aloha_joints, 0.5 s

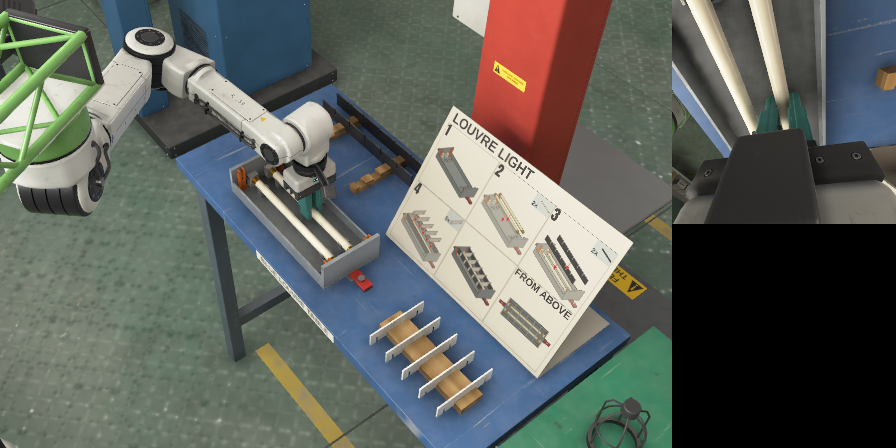R joints -16 85 102 126 101 83 10, 675 -275 848, 0 0 -100, 85 -52 0, 15. Torso joints 356. Base. Camera -341 -747 2061, 61 25 -75, 37 -93 -1
[-0.275, 1.491, 1.780, 2.192, 1.762, 1.453, 0.180, 0.16, 0.356, 0.000, 0.000, 0.000]

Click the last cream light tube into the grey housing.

[-0.275, 1.491, 1.780, 2.191, 1.761, 1.453, 0.182, 0.32, 0.356, 0.000, 0.000, 0.000]
